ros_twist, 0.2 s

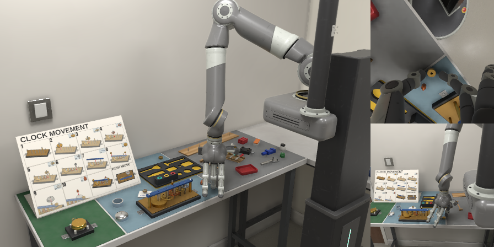R 293 270 892, 0 0 -100, -77 64 0, 30, tips 0 -28 176, 30 122 159, 0 26 178, -30 124 157. Camera -691 1082 1599, 78 -53 -34, -56 -83 0

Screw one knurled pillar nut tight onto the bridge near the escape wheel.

twist: {linear: {x: -0.002, y: -0.001, z: -0.027}, angular: {x: 0.00, y: 0.00, z: 0.00}}
gripper: {position: 0.030}
thumb: {thumb_x: 0.000, thumb_y: 0.000, thumb_z: 0.000}
index: {index_x: 0.000, index_y: 0.000, index_z: 0.000}
middle: {middle_x: 0.000, middle_y: 0.000, middle_z: 0.000}
ring: {ring_x: 0.000, ring_y: 0.000, ring_z: 0.000}
